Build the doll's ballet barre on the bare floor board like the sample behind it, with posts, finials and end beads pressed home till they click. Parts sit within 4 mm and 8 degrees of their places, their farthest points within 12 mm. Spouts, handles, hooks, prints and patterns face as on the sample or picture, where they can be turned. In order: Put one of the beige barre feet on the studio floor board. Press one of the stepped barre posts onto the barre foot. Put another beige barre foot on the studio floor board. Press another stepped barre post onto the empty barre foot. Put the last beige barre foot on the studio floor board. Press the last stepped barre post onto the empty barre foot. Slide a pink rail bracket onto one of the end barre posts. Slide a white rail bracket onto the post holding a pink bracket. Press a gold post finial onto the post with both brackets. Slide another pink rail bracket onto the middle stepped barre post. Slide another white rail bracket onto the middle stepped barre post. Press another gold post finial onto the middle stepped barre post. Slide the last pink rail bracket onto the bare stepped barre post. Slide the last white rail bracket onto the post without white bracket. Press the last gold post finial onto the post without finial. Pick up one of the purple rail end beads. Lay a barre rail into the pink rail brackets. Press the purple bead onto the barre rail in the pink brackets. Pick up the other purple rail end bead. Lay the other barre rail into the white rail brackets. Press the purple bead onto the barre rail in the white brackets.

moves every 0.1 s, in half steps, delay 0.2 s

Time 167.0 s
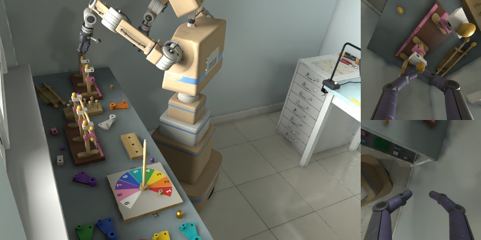C536 R452716744467593516440466572035t500473646i500525646e507627769 L383704681473595512465502406008t500511646i500486646e438635631

L503508500i500505500
L503514500i500505500
L503516500t500495497i500509496
L500520500
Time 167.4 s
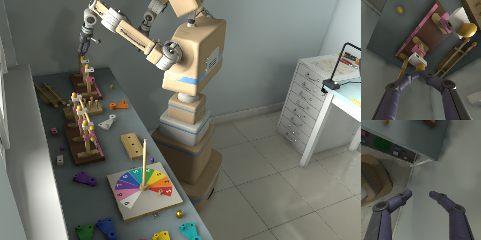C536 R452716744467593516440466572035t500473646i500525646e507627769 L383705681473595512465502406000t500506646i500490647e437636631

L500522500
L500524500
hold
hold
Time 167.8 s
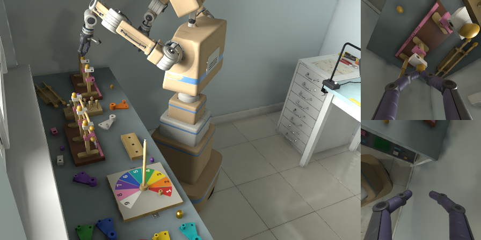C536 R452716744467593516440466572035t500473646i500525646e506627769 L383706682472595513465502406001t500507645i500489646e437636631

L501510498
L503498497
L503496500
L503494500i500509497
L504488498t500499499i500505498
